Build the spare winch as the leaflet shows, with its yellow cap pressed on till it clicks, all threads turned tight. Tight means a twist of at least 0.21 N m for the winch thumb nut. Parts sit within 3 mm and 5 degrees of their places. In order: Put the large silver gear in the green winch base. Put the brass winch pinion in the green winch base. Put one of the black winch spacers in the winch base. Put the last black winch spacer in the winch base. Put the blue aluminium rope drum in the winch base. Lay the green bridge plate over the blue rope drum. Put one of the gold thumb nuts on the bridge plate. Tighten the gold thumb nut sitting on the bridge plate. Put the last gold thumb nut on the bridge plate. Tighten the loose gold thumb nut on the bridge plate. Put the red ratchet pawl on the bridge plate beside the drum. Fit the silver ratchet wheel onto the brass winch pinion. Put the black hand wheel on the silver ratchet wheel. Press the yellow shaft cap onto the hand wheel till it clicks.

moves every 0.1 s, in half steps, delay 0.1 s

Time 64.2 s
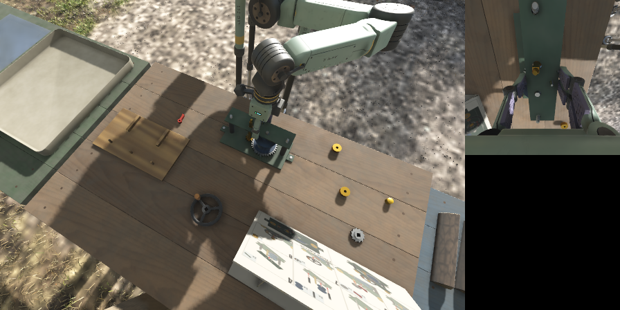C566 R520647338500600500547500588055e599600382

R500494500500502500500
R500498500
R500502500
hold
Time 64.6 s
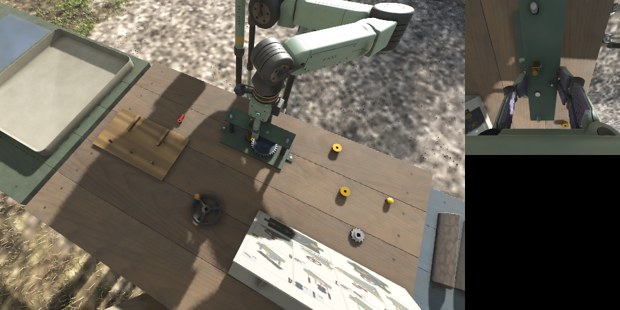C566 R520647338499600500548500588055e599600382

R500504500
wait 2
R500500500
R500498500
R500498500500498498500
hold
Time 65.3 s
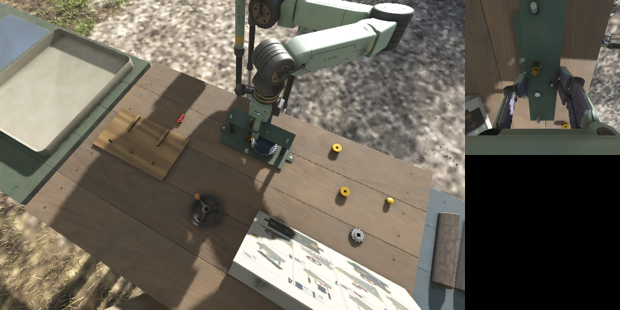C566 R520647338499600501548500588055e599600382

hold
hold
R500498502500498500500
hold
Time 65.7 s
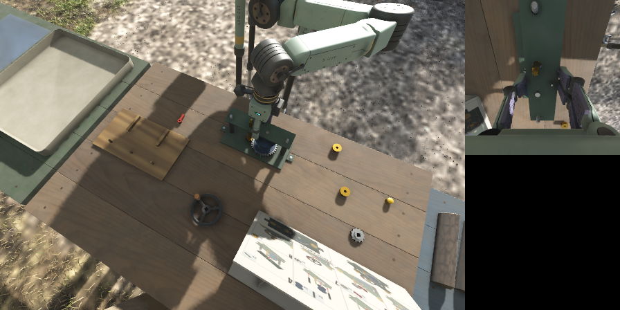C566 R520648338500600500547500588055e599600382

R500500500500500500500
hold
hold
R500500500
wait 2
